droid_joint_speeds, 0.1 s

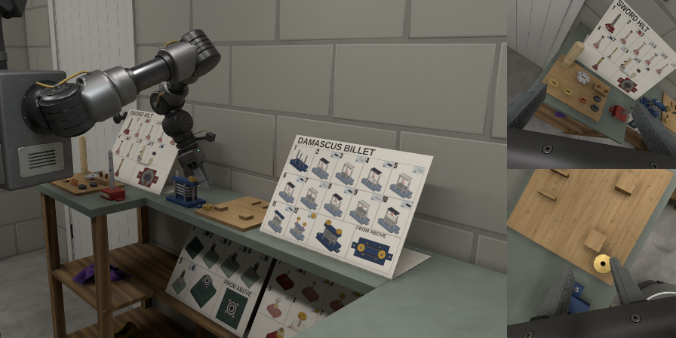R joints 114 18 -132 110 -72 -3 57, 533 -282 913, 20 -37 -91, -87 -48 0, 46. L joints 33 147 -40 144 -5 12 -32, 351 426 1175, 73 -23 -64, 2 -93 36, 110. Torso joints 698. Base. Camera -618 -1226 1306, 81 54 -23, 56 -83 1

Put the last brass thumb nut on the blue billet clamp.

[-0.01, 0.06, -0.10, 0.37, 0.03, -0.56, -0.30, 0.58, -0.01, 0.00, 0.00, 0.00, 0.00, 0.00, 0.00, 0.00, 0.000, 0.000, 0.000, 0.00]
